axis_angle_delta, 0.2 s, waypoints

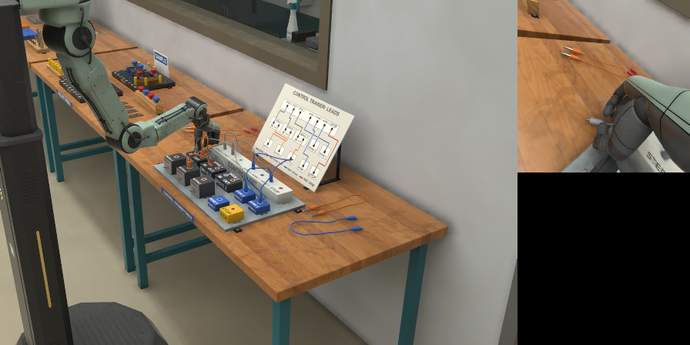R 640 279 21, -7 12 -99, 87 50 0, 6, tips 22 38 128, 24 74 129, 8 52 88, -13 48 79. Base. Camera -429 -1843 1078, 48 76 -44, 85 -53 1

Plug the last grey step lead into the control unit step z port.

position: -0.2 0.1 -1.2; rotation: 0.71 -0.06 -0.70 0.3; gripper: 0.8; thumb: 0.0 -0.1 0.1; index: 0.0 0.2 0.2; middle: 0.0 0.0 0.2; ring: 0.0 0.0 0.2
base: 0.0 0.0 0.0
